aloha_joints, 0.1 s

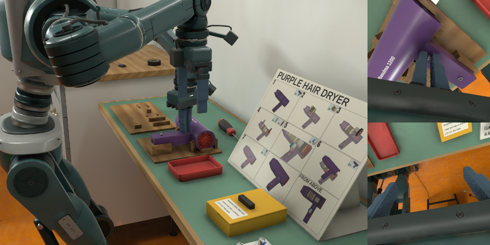R joints 90 96 -74 130 -80 102 -146, 288 -390 256, 0 0 -100, 0 -100 0, 110. L joints 82 1 -103 87 83 -77 24, 387 -74 65, -1 0 -100, -90 -44 1, 8. Torso joints 424. Base. Camera -47 -1270 543, 32 88 -34, 94 -34 0
[1.434, 0.025, -1.794, 1.525, 1.448, -1.336, 0.415, 0.07, 1.579, 1.683, -1.297, 2.263, -1.389, 1.783, -2.542, 1.00, 0.424, 0.000, 0.000, 0.000]

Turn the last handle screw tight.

[1.439, 0.025, -1.801, 1.531, 1.446, -1.329, -0.087, 0.00, 1.579, 1.684, -1.297, 2.263, -1.389, 1.783, -2.542, 1.00, 0.424, 0.000, 0.000, 0.000]
